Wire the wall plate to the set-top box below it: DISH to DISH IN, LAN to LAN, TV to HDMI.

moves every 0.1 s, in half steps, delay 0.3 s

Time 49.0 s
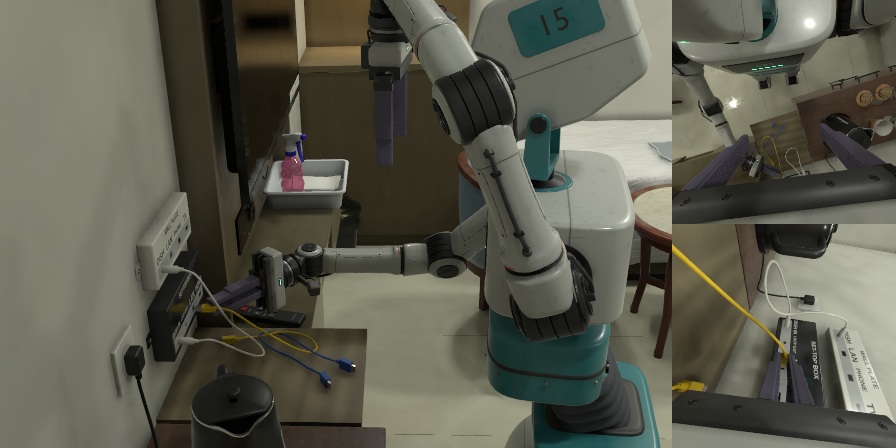C525 R435697575429500430500400500012e558696622 L524605539500600500478500403128e544567473

hold
hold
R482498501499504496500
R472498500499506494500
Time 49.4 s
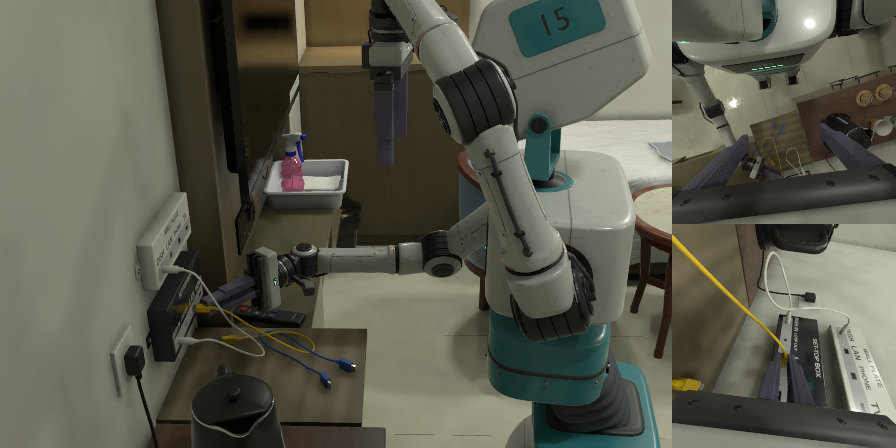C525 R432697576429500429500400500012e555694620 L524605539500600500478500403128e545567473

R470500500500506502500
R470502500502506512500
R472500500501506506500
R472498500499506496500
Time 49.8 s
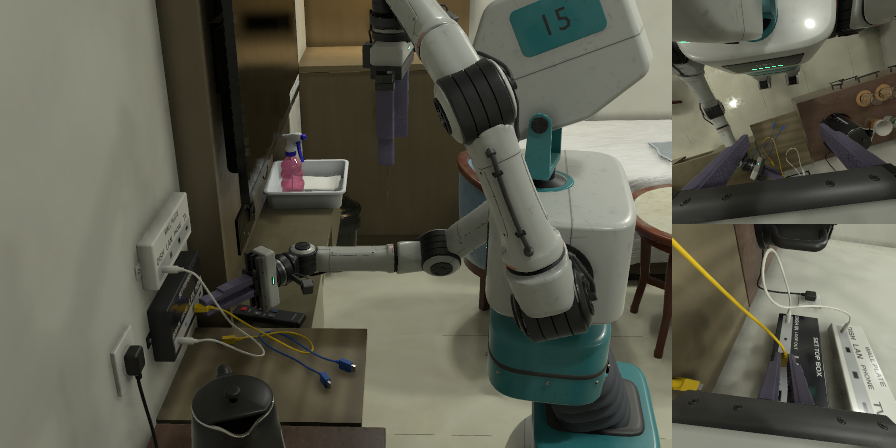C525 R431697576429502430497400500012e554693620 L524605539500600500478500403128e544567473

hold
hold
R482500501500504498500
R492500501
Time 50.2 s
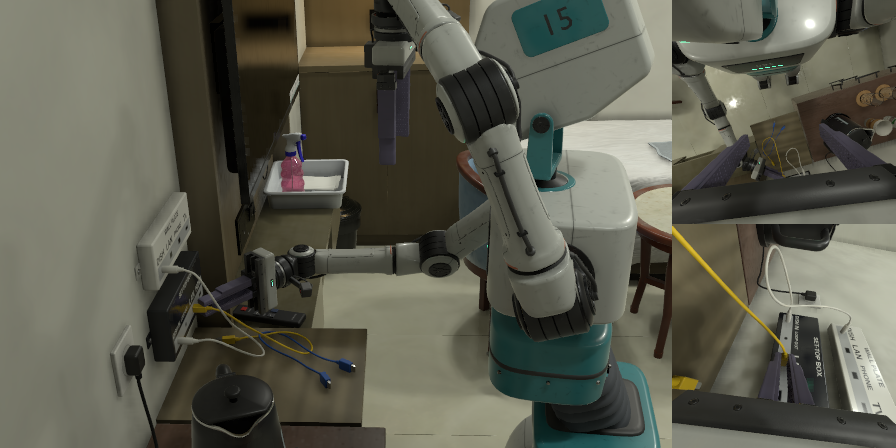C525 R431697576429500430501400500012e553693619 L525604539500600500478500403128e545567473

R498500500500502500500
R500500500
hold
hold
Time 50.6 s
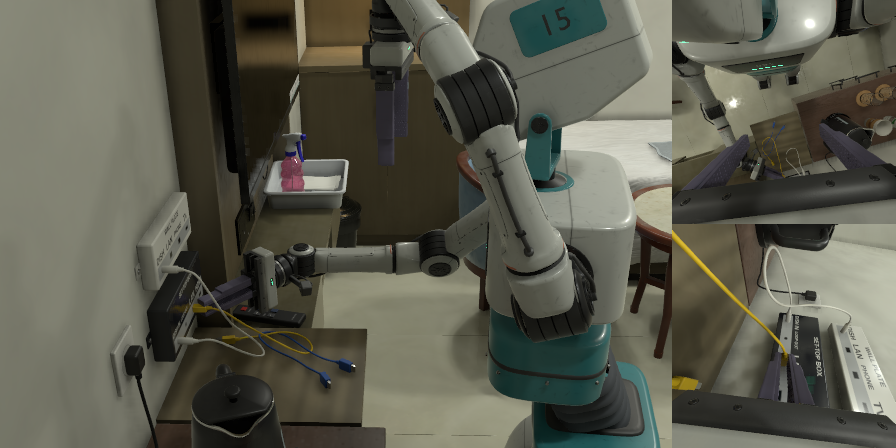C525 R431697575429500430500400500012e554694619 L524605539500600500478500403128e544567473

R500500500500498500515
hold
R500500500500500500500
hold
